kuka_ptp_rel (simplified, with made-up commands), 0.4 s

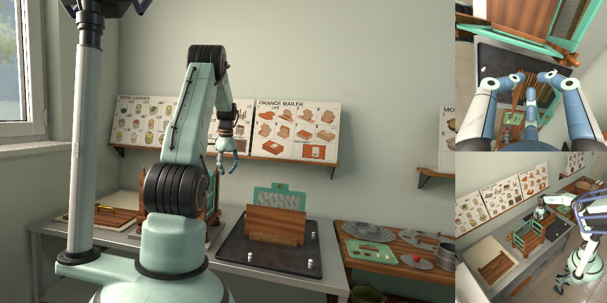R joints -4 22 91 0 56 17, 540 37 292, 10 1 -99, 97 -22 10, 24, tips 0 -20 147, 17 10 147, -17 10 147. Torso joints 307. Base. Camera -570 -258 533, 96 25 -14, 26 -97 5

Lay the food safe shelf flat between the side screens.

PTP_REL {A1 7.42, A2 2.41, A3 -1.90, A4 1.51, A5 1.12, A6 23.33}
